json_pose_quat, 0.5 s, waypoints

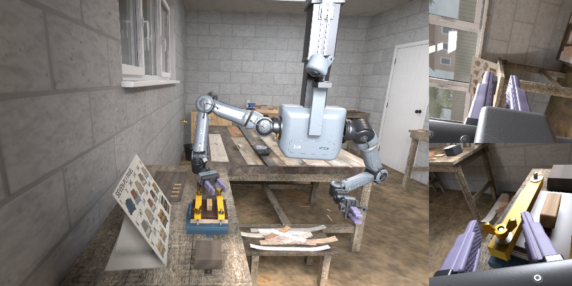R 340 -450 110, 75 60 -27, 63 -78 0, 52. L 327 172 19, 100 0 -1, -1 -1 -100, 20. Base. Camera 1419 -340 597, -96 -12 -24, -13 99 3
{"right": {"position": [0.340, -0.450, 0.110], "rotation": [0.202, -0.751, -0.264, -0.570], "gripper": 0.052}, "left": {"position": [0.327, 0.172, 0.019], "rotation": [0.494, -0.503, 0.502, -0.500], "gripper": 0.020}, "base": [0.000, 0.000, 0.000]}

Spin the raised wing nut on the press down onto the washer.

{"right": {"position": [0.344, -0.449, 0.117], "rotation": [0.104, -0.898, -0.318, -0.287]}, "left": {"position": [0.327, 0.171, 0.019]}}
